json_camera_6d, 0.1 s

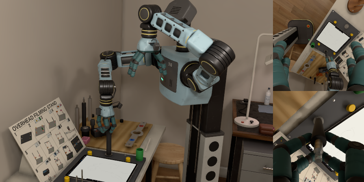R -149 191 1625, -3 95 30, 60 26 -75, 18, tips 18 -17 130, 19 17 130, -19 4 125, -19 -5 126. L 42 -75 1296, -3 95 30, -95 6 -30, 112, tips 19 66 131, 19 -66 131, -19 -66 131, -19 66 131. Base. Camera 820, 4 -96 -29
{"right": {"position": [-0.149, 0.191, 1.625], "rotation": [0.797, -0.158, 0.583, 0.604, 0.257, -0.755], "gripper": 0.018, "thumb": [0.018, -0.017, 0.130], "index": [0.019, 0.017, 0.130], "middle": [-0.019, 0.004, 0.125], "ring": [-0.019, -0.005, 0.126]}, "left": {"position": [0.042, -0.075, 1.296], "rotation": [0.309, 0.293, -0.905, -0.950, 0.061, -0.305], "gripper": 0.112, "thumb": [0.019, 0.066, 0.131], "index": [0.019, -0.066, 0.131], "middle": [-0.019, -0.066, 0.131], "ring": [-0.019, 0.066, 0.131]}, "base": [0.000, 0.000, 0.000]}

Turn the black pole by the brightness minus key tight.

{"right": {"position": [-0.148, 0.191, 1.622], "rotation": [0.731, -0.180, 0.659, 0.682, 0.239, -0.691], "gripper": 0.014, "thumb": [0.018, -0.018, 0.130], "index": [0.019, 0.018, 0.130], "middle": [-0.019, 0.005, 0.125], "ring": [-0.019, -0.007, 0.126]}, "left": {"position": [0.042, -0.075, 1.296], "rotation": [0.309, 0.292, -0.905, -0.950, 0.061, -0.305], "gripper": 0.112, "thumb": [0.019, 0.066, 0.131], "index": [0.019, -0.066, 0.131], "middle": [-0.019, -0.066, 0.131], "ring": [-0.019, 0.066, 0.131]}, "base": [0.000, 0.000, 0.000]}
